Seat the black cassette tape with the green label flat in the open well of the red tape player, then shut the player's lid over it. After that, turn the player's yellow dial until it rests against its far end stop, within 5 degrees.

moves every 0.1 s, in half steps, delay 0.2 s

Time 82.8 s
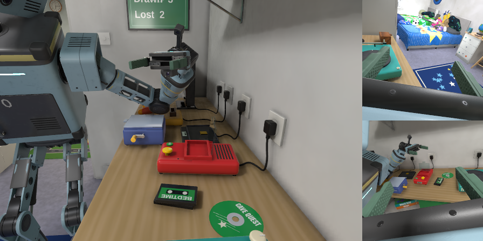C519 R356488332594506533533492406110e272550338 L482512378459507409409503542110e477560478

hold
L505512496506498498500
L512528490513496496500
L520546482522494496500
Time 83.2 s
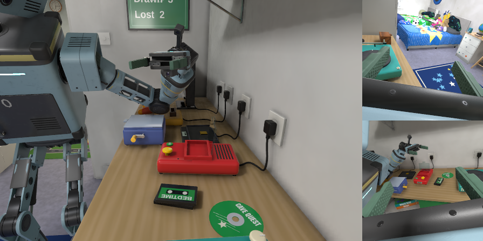C519 R356488333594506533533492406110e272550338 L483514377460510409409502541110e477560478

L527560477527490494500
L529568477531490491500
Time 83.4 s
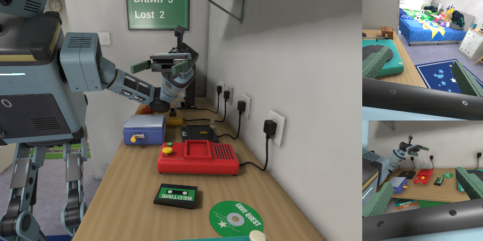C519 R356488333594506533533492406110e272550338 L485519375462519409408500538110e478558479

L529570477533490490500
L529570477533490492500
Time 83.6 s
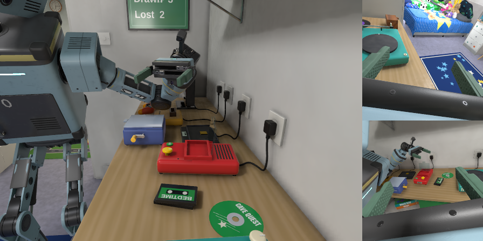C519 R356488333594506533533492406110e272550338 L488525373466528410407500536110e480554480

L527572479533490492500
L528572481533490490500
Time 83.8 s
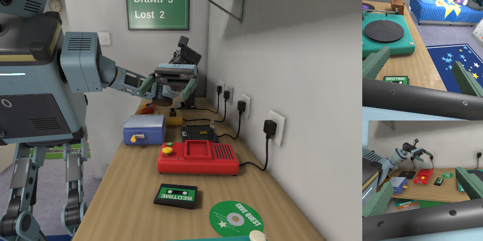C519 R356488333594506533533492406110e272550338 L491533370470540413405498532110e482550480

L528576481533488490500
L526578482531488493500
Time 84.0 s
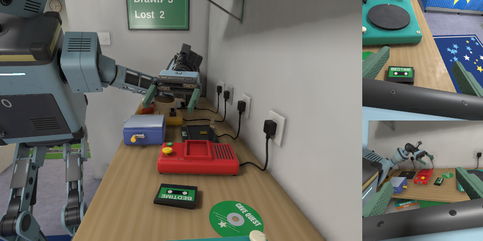C519 R356488333594506533533493406110e272550338 L494541368475552418404498528110e485546479

L524580484531490493500
L523582487531490491500
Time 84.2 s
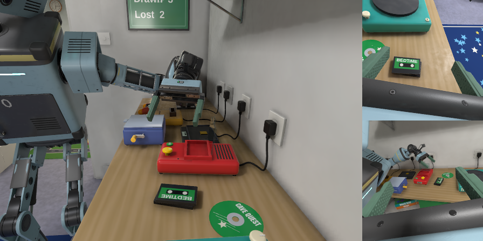C519 R356488333594506533533493406110e272550338 L497550366480562424403498524110e487542477

L523586487533490490500e525452474
L521578487529490491500
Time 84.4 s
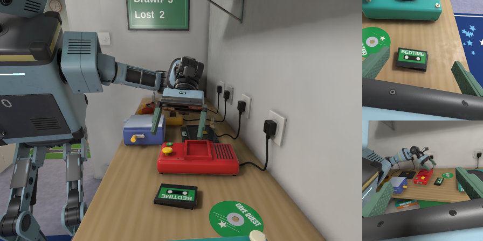C519 R356488332594506533533493406110e272550338 L499559364485571431402498520110e489538475

L516564491523492493500
L509540495513494496500
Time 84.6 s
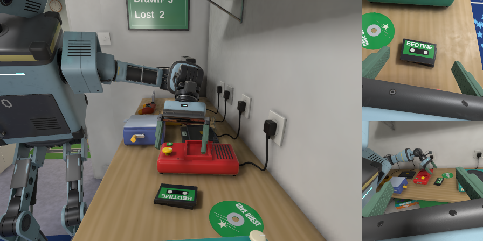C519 R356488332594506533533493406110e272550337 L502569363489579440401499516110e492533471

L504514499506498498500
hold
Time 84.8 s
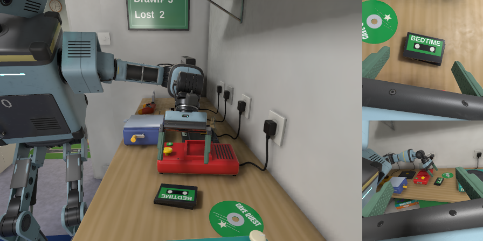C519 R356488332594506533533493406110e272550337 L503574362492582444401500514110e493531469

hold
L499502498
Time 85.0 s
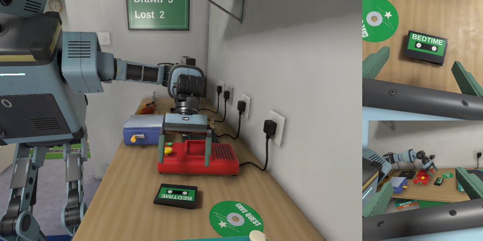C519 R356488333594506533533492406110e272550337 L503574362492583445401500514110e494530469

L495514489
L489530478
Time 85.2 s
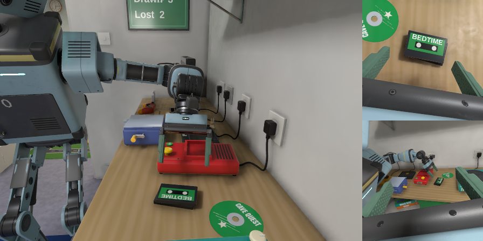C519 R356488332594506533533492406110e272550337 L503574362492583445401500514110e494530468

L485540471
L485546471
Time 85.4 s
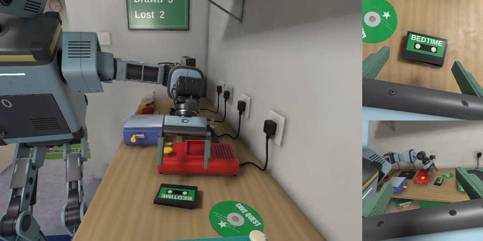C519 R356488333594506533533492406110e272550337 L502577360492583445401500514110e495529466

L490542480500498500500
L495532491
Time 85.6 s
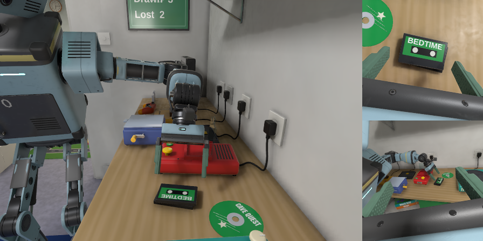C519 R356488332594506533533493406110e272550337 L500582356492583445401500514110e496526463

L497524497
L500520500
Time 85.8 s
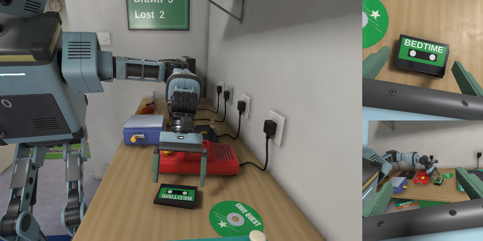C519 R356488332594506533533493406110e272550337 L499586355492583445401500513110e497525461

L502512499
L500504500
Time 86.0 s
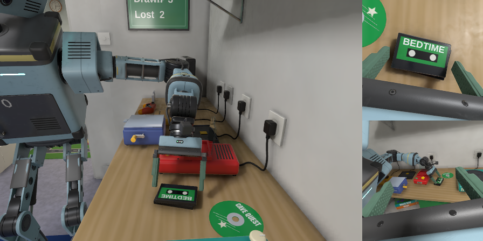C519 R356488333594506533533492406110e272550337 L499588355493583445401500513110e497525460

hold
L500500500500500500487
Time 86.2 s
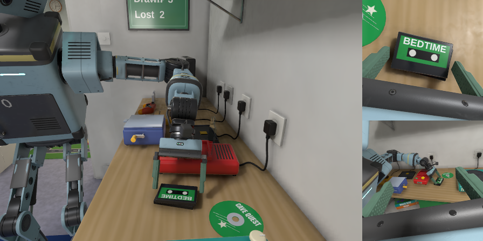C519 R356488332594506533533493406110e272550337 L499589355493583445401500513110e497524460

L500500500
hold
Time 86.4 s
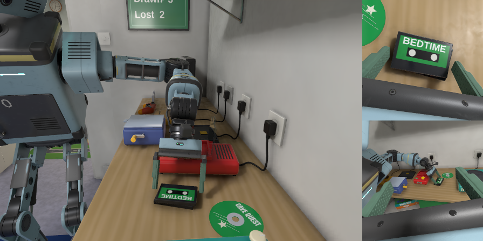C519 R356488333594506533533492406110e272550337 L499589355493583445401500513107e497524460

hold
hold
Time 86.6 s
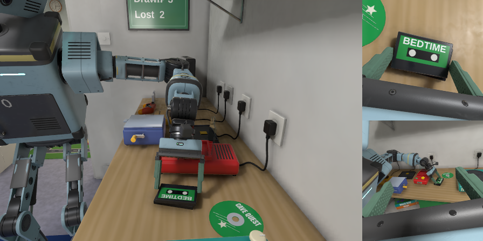C519 R356488332594506533533493406110e272550337 L499589355493583445401500513099e497525460

L500500500500500500497
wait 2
L500482500
L501464502500498500500
L504448505500486500500
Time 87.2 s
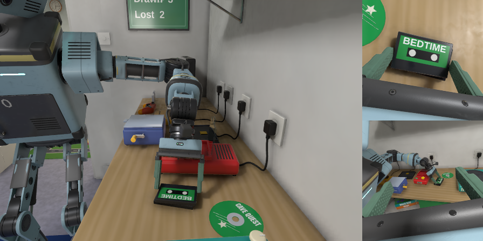C519 R356488332594506533533493406110e272550337 L499589355492583445401500513099e497525461

L503442511500474500500
L504444513500470500500
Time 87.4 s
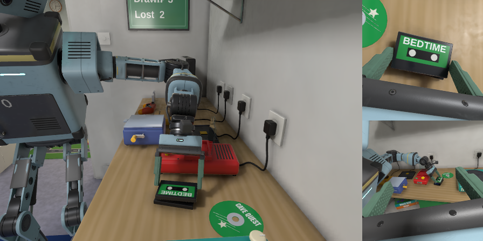C519 R356488332594506533533493406110e272550337 L500584356494583445401500511099e496526463

L505454515500466500500
L506464519500464500500
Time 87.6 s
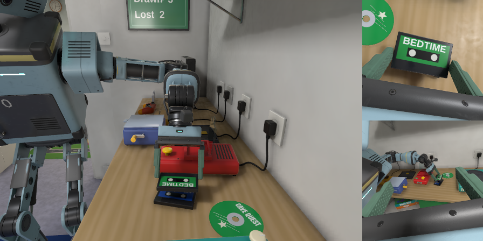C519 R356488333594506533533492406110e272550337 L500577357500583444400500500099e495528465

L505472524500466500500
L504480526500466500500e493508519
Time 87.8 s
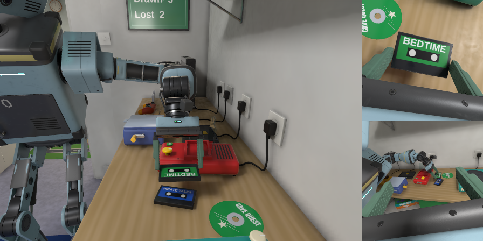C519 R356488332594506533533493406110e272550337 L500572359507583445401500487099e494530467

L504488528500464500500e494504514
L505492530500464500500
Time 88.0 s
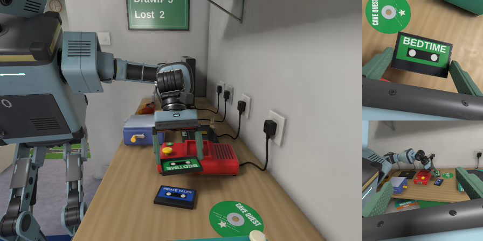C519 R356488333594506533533493406110e272550338 L501569362514583446403500474099e493531469

L505494530500466500500
L503496530500466500500
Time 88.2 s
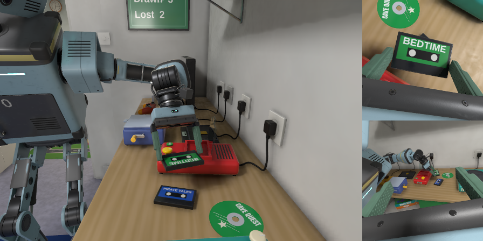C519 R356488333594506533533493406110e272550338 L502568365522583448408500461099e493532470

L503498530500466500500
L504500532500466500500
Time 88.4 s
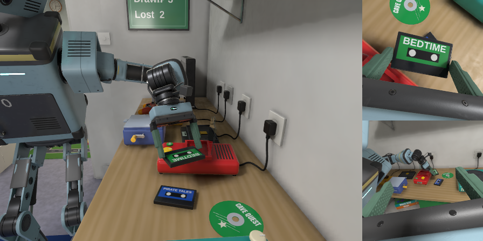C519 R356488333594506533533493406110e272550338 L502568369530583453416500446099e492533471

L504500534500464500500
L504500534502466499500
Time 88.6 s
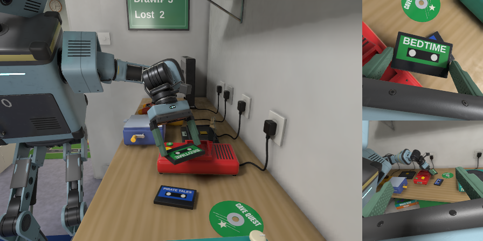C519 R356488332594506533533493406110e271550338 L502567372534583456421500438099e491534472

L502502535502466499500
L502504533500466500500
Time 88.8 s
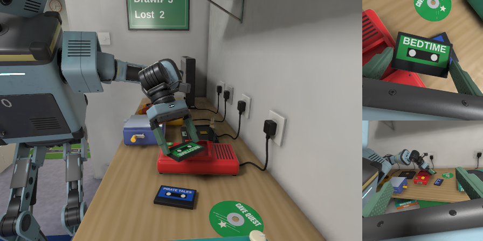C519 R356488333594506533533493406110e271550338 L503567376540583461431500428099e491534473

L502502535500466500500
L502502535500464500500e502494499
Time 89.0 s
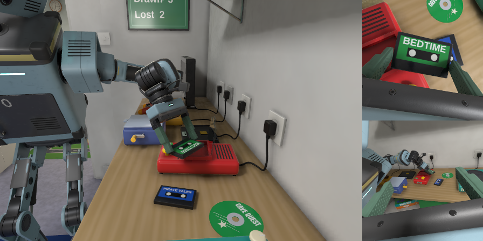C519 R356488332594506533533493406110e271550338 L503568379545583467440500420099e491535473

L502502535500464500500e503490497
L502502535502466499500
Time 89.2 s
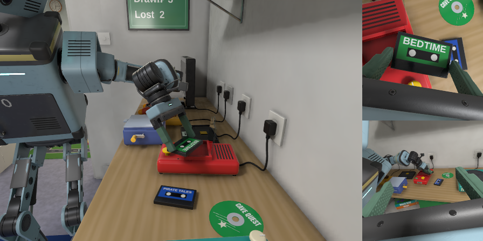C519 R356488333594506533533493406110e271550338 L503568383549583473452500412099e491534473

L500502535502466499500
L500502535500466500500
